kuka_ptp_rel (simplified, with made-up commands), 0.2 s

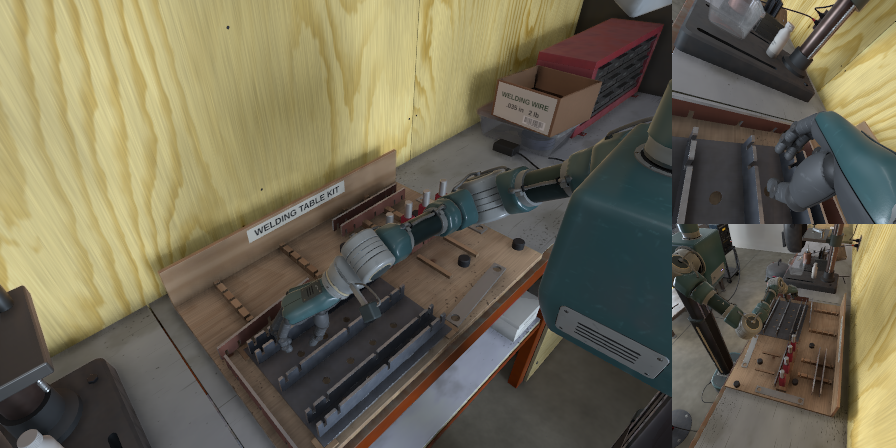R joints 52 10 -81 100 29 -55 34, 439 236 103, 9 15 -98, 54 82 18, 31, tips 15 24 124, 23 70 125, 6 70 125, -10 40 66, -21 39 60. Torso joints 795. Base. Camera 31 489 749, 58 -52 -62, -70 -71 -6

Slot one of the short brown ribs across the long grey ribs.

PTP_REL {A1 3.24, A2 -3.85, A3 -2.09, A4 -7.07, A5 8.63, A6 6.45, A7 -9.05}
GRIP(30.7)
